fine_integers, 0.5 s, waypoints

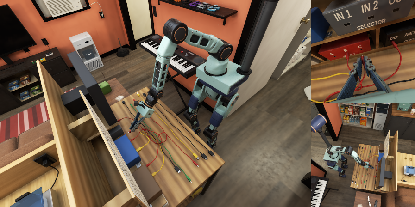R 682 -79 74, 76 -1 -65, -1 -100 0, 10. Base. Camera 800 487 889, -32 -58 -74, -80 59 -11
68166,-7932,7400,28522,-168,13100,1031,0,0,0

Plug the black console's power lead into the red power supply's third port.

69099,-7792,7200,28488,-293,13085,35,-1,0,0
